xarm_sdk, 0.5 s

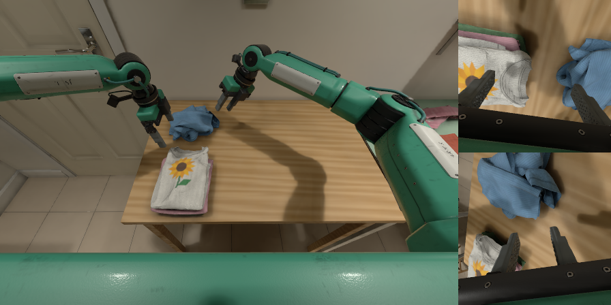R 684 18 136, -1 49 -87, 49 -76 -43, 44. L 563 209 139, 0 -13 -99, 100 -2 0, 110. Base. Head 0 53. Camera 130 1 591, 60 0 -80, 0 -100 0
right.set_servo_cartesian([684.5, 18.4, 136.2, -153.9, -13.6, 26.5])
right.set_gripper_position(338)
left.set_servo_cartesian([563.3, 209.4, 139.4, 179.8, 7.6, 88.8])
left.set_gripper_position(847)
base.move(0.0, 0.0, 0.0)
head.move(-0.1, 52.8)

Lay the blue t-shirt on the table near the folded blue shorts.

right.set_servo_cartesian([726.1, 17.4, 114.6, -142.3, -7.2, 9.2])
right.set_gripper_position(276)
left.set_servo_cartesian([563.4, 209.3, 139.4, 179.8, 7.6, 88.8])
head.move(-0.2, 52.8)
